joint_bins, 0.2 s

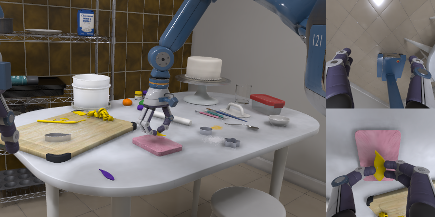R joints 132 36 104 -48 -30 -32, 488 -382 792, 1 1 -100, 68 74 2, 16, tips 0 -18 130, 12 14 131, -12 14 130. L joints 128 0 66 0 -60 90, 659 225 942, 0 0 -100, 0 -100 0, 126, tips 0 75 145, 12 -74 147, -12 -74 147. Torso joints 680. Camera 413 597 1131, 6 -97 -25, -100 -7 6

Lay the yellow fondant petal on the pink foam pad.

128 131 130 122 129 144 30 128 128 128 128 128 128 128 128 128 128 128 128 128 128 128 255 128 128 128 128 128 128 128 128 128 128
